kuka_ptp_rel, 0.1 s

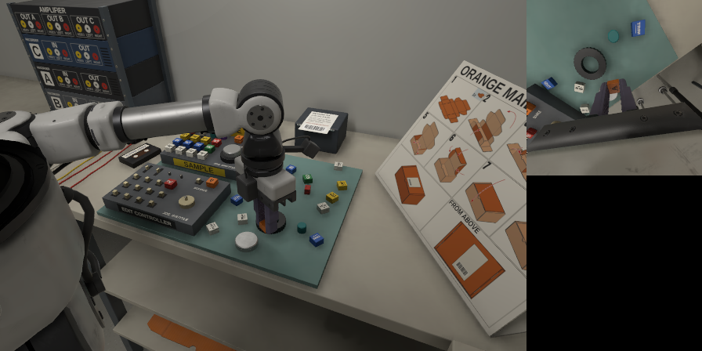R joints -69 85 87 128 93 95 -35, 619 36 43, 1 0 -100, -39 -92 0, 19. Torso joints 586. Base. Camera 227 -218 470, 69 45 -57, 52 -85 -4

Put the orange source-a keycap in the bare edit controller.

PTP_REL {A1 -1.77, A2 0.79, A3 -0.58, A4 -2.28, A5 -0.71, A6 0.45, A7 11.08}
GRIP(0.0)
